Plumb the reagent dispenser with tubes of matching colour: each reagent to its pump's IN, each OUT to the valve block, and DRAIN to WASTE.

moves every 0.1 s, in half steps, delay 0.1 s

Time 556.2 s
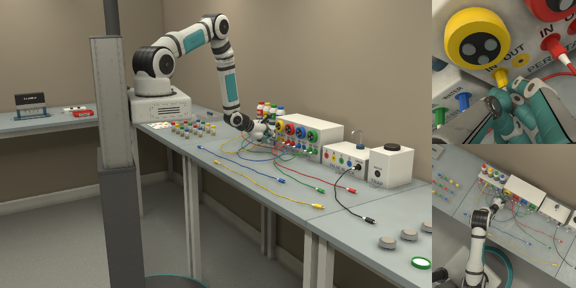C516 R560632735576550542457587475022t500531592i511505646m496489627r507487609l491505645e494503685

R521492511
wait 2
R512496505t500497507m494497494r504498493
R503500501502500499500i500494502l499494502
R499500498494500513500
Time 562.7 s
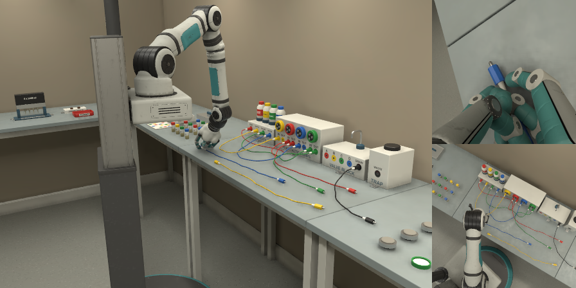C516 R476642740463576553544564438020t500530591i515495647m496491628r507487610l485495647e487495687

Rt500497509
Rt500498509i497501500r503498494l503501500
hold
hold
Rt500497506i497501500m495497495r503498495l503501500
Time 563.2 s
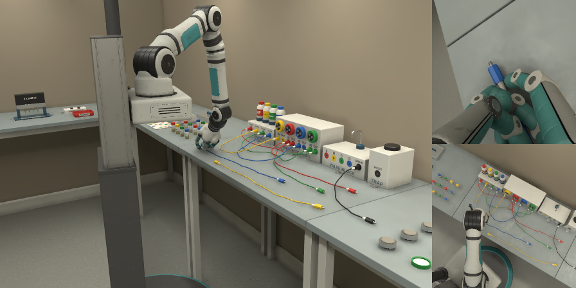C516 R476642740463576553544564438020t500531592i513496647m496491628r507488611l487496647e487495687

Rt500497505i497501500l503501500
Ri497501500
Ri497501500l503501500
Rt500497507i497501499l503501499
Rt500497508l504501499
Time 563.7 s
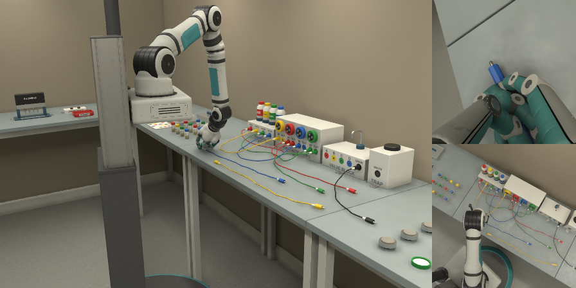C516 R476642740463576553544564438020t500530591i510497647m496491629r507487611l490497648e487495687

Rt500498508i496501499l505501498
Rt500498508
Ri496500499l506502497
Ri495500498
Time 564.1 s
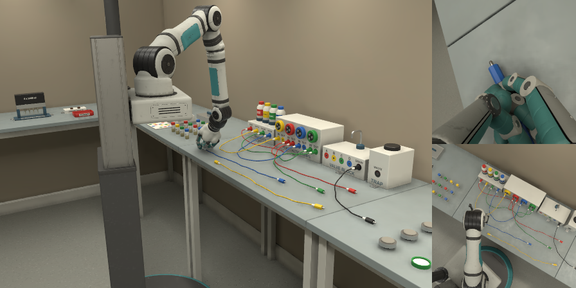C516 R476642740463576553544565438020t500530592i509497648m496491629r507487611l491497648e487495687

Rt500497506i494501497m495497495
Rt500497506l506501497
R497496499i494500497
R499494498
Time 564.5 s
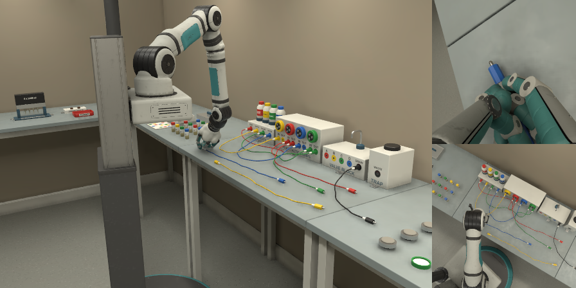C516 R476642740463576553544564438020t500530591i509497648m496491629r507487611l491497648e487495687

R499492498
R498490497
R498490497
R499488498
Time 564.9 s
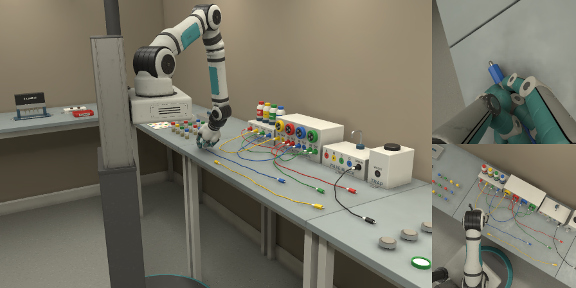C516 R476640740463576553544564438020t500530592i509497648m496491629r507487611l491497648e486493686

R499488498
hold
hold
hold
R504498500500506500500
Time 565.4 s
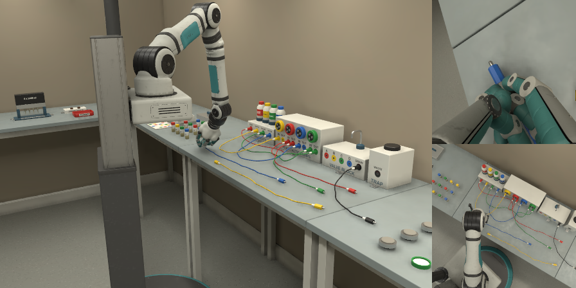C516 R476639740463576553544564437020t500530591i509497648m496491630r507487611l491497648e486492686

R509498499498512501500
R514498501498520504500
R519498500499528505500
R523498500499534505500
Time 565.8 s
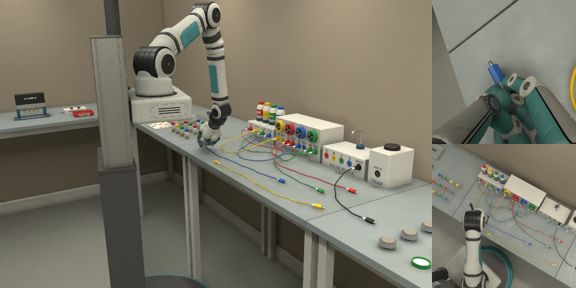C516 R479639740467577555536564432020t500530592i509497648m496491629r507487611l491497648e486492686

R524498502499536505500
R525498504499538505500
R527498502499538505500
R527498502498538504500
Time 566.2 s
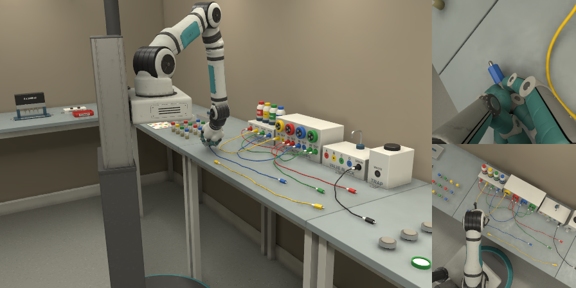C516 R485639742481576562510564424020t500530591i509497648m496491630r507487611l491497648e486492685

R528500504499536503500
R526500505499536503500
R525498504500536504500
R523498503499532503500
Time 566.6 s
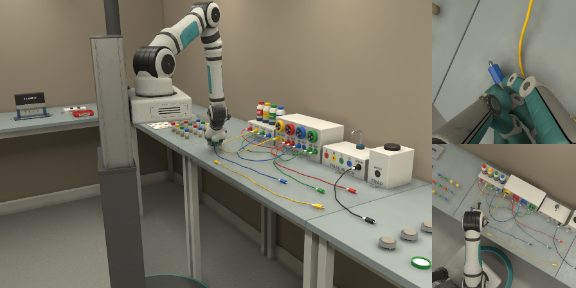C516 R491640743494576564491564424020t500530592i509497648m496491630r507487611l491497648e485491686

R520498502501526502500
R514498503501518502500
R510498501500512500500
R504498500500506500500
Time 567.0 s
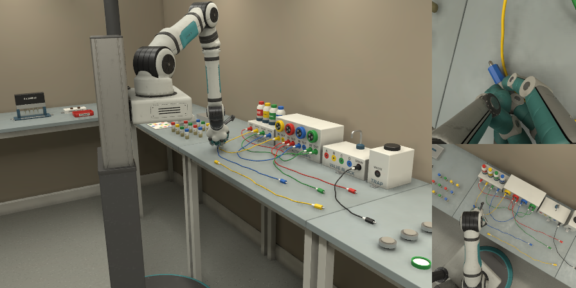C516 R495640744504576565476564427020t500530593i509497648m496491629r507487611l491497648e483492687

hold
hold
R501498497500506500500
R502500499500510500500
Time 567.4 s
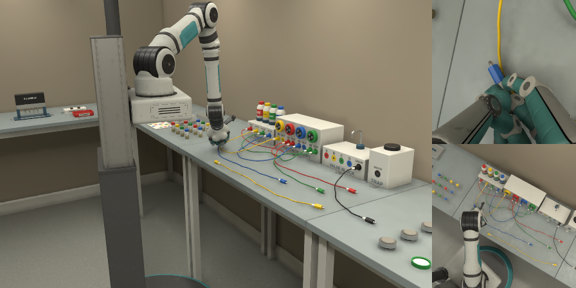C516 R496640744506576564474564427020t500530591i509497648m496491630r507487611l491497648e483492687

R502504499500510500500
R502508499
R502504499502504499500
hold
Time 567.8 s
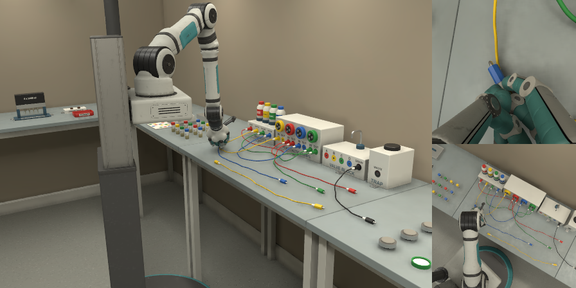C516 R497641744509576564470563429020t500530592i509497648m496491630r507487611l491497648e482493688

R499498498
hold
Rt500498507i503499500l497499500
Rt500498506
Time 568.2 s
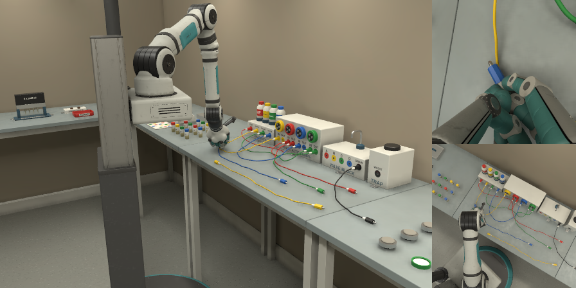C516 R497641744510576564470564429020t500530591i509497648m496491630r507487611l491497648e482493689

hold
Ri502499501l498499501
Ri501500500l499499500
Ri502499500l498499500
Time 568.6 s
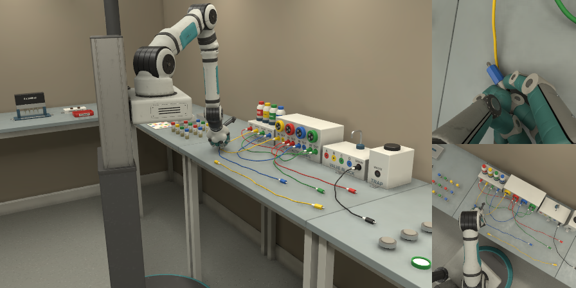C516 R497641744510576564470564429020t500530592i512496648m496491630r507487611l488496648e482493689

Rt500498507i503499500l497499500
Rt500498507i502499500l498499500
Rt500498508
Rt500498507i499500499l501500499
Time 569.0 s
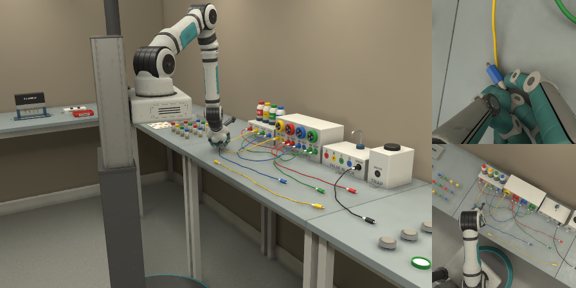C516 R497641744510576564470564429020t500530593i514495648m496491630r507487611l486495648e482493689

hold
Rt500497505
Rt500497505
Rm495496494
R497500499r504498493
R497502499t500498507
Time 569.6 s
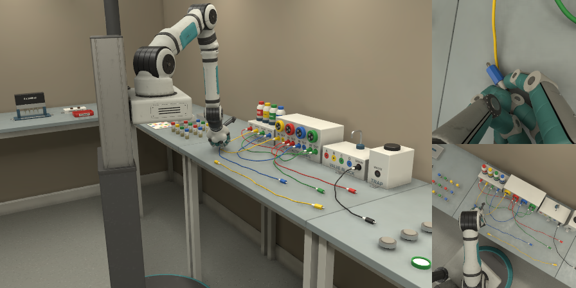C516 R497641744510576564470564429020t500529592i513495647m496491630r507487611l487496647e482493689

hold
Rt500498508
R499498498t500498508
hold
Ri497501500l503501500
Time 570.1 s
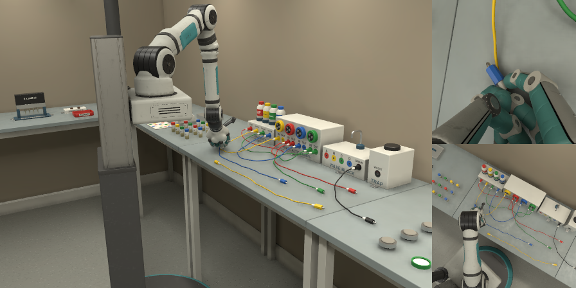C516 R497642744510576564470564429020t500530593i513495647m496491630r507487612l487496647e482494689

Rt500498506
Rt500497505i497501500l503501500
Ri497501499l503501499
Ri497501500l503501500
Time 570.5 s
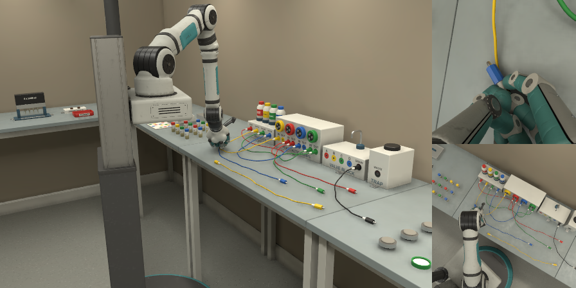C516 R497642744510576564470564429020t500529592i510496647m496491630r507487612l490497647e482494689

Rt500498507i497502500l503501500
Rl503501499
Rt500498508i496502499l504501499
Rt500498507i494502497l505501498
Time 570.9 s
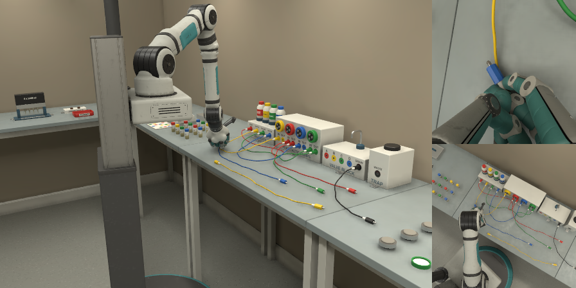C516 R497642744510576564470564429020t500530593i510497648m496491630r507487611l490497648e482494689

Ri493502496l506501497
Rl507501496
hold
hold
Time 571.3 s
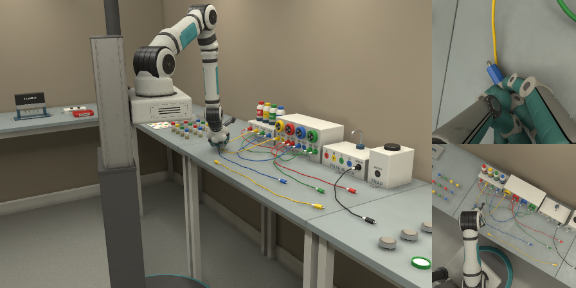C516 R497642744510576564470564429020t500530593i509498648m496491630r507487612l491497648e482494689

hold
R499496498
R499494498
R499492498
R499490498
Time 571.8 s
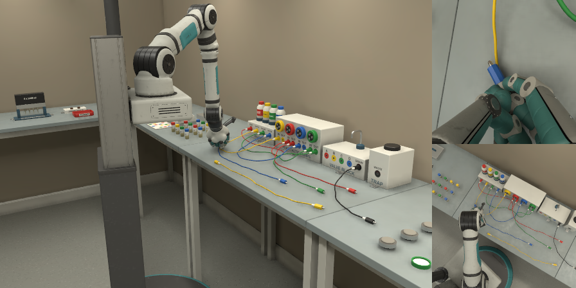C516 R497641744510576564470564429020t500530594i509498648m496491630r507487612l491498647e482493689

R499486498
R499478498
R499474498
R498482497
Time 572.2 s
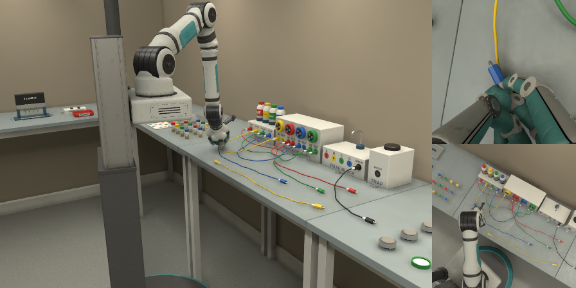C516 R497637744510576564470564429020t500530593i509498648m496491630r507487612l491498647e481490687

hold
hold
hold
hold
R506486490500502500500
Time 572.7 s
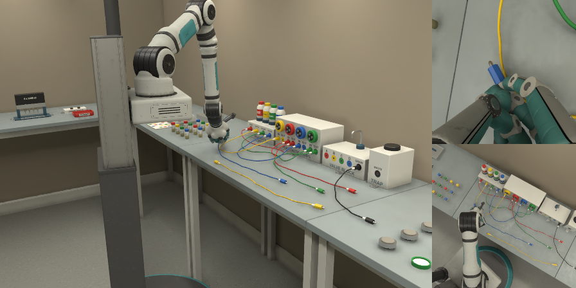C516 R496637744510576564470564429020t500530594i509498648m496491630r507487612l491498647e481489687

R516476476502506499500
R532472453504512500500
R544476434507518500500
R552478423507520500500
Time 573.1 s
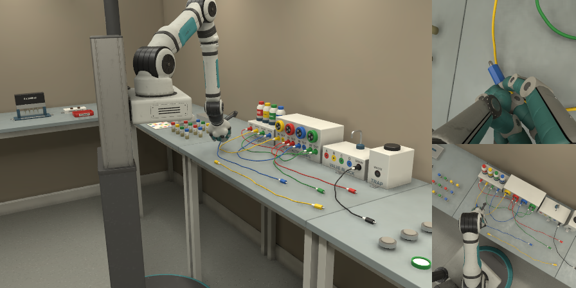C516 R501633737514575565466565432020t500530593i509498648m496491630r507487612l491498647e485485681

R555478421506520499500
R557478420506520499500
R557480420504522500500
R561484422503522501500
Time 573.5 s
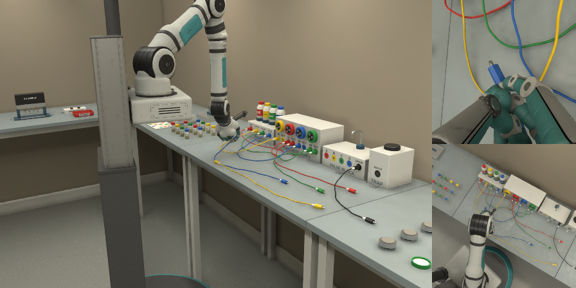C516 R514628721524571566456568441020t500530593i509498648m496491630r507487612l491498647e494481671

R564488424503522501500
R569492429503522501500
R570498430501522502500
R572500434499522503500
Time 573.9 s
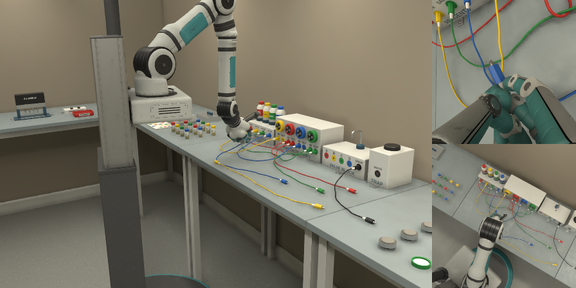C516 R528626705533571563447569451020t500530593i509498648m496491630r507487612l491498647e503481660

R572500434499520505500
R575500434499520505500
R577502438496522505500
R582506451494522506500
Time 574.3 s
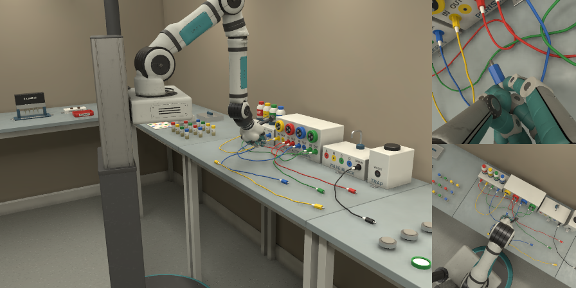C516 R544627691540572556437566459020t500530593i509498648m496491630r507487612l491498647e509480649

R587508467495522508500
R588512487495520508500
R586514507494520506500
R572512520494516506500
